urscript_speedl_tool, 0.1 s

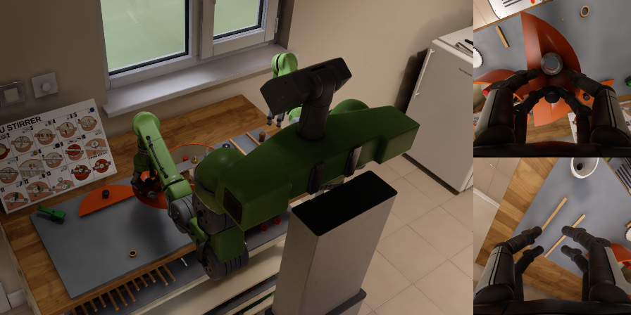R 234 1165 1579, 0 100 0, -28 0 -96, 30, tips 19 -23 147, 18 23 147, -18 23 147, -18 -23 147. L -208 1180 1197, 0 100 -1, -96 0 -28, 40, tips 18 28 146, 18 -28 147, -18 -14 149, -18 15 149. Base. Camera 1367, 4 65 76, 100 -7 0

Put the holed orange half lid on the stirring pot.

speedl(in_tool([0.000, 0.000, 0.000, 0.00, 0.00, 0.00]), a=5) # right
rq_move(194) # right
set_thumb([0.000, 0.000, 0.000]) # right
set_index([0.000, 0.000, 0.000]) # right
set_middle([0.000, 0.000, 0.000]) # right
set_ring([0.000, 0.000, 0.000]) # right
speedl(in_tool([-0.239, -0.080, -0.048, -0.02, -0.01, 1.61]), a=5) # left
rq_move(175) # left
set_thumb([0.000, 0.000, 0.000]) # left
set_index([0.000, 0.000, 0.000]) # left
set_middle([0.000, 0.000, 0.000]) # left
set_ring([0.000, 0.000, 0.000]) # left
set_base([0.000, 0.000, 0.00])
